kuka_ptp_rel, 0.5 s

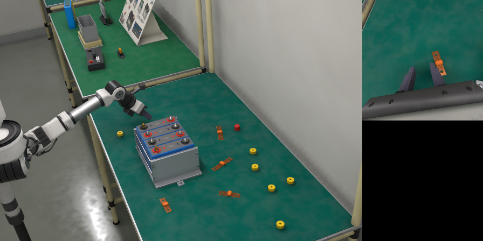R joints -101 62 69 78 129 68 -10, 590 621 38, 42 38 -82, 66 -75 0, 36. Torso joints 646. Base. Camera 771 -1079 1160, -1 82 -57, 100 -4 -8

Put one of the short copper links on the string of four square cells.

PTP_REL {A1 2.47, A2 -0.89, A3 -0.37, A4 2.17, A5 5.86, A6 2.53, A7 -9.22}
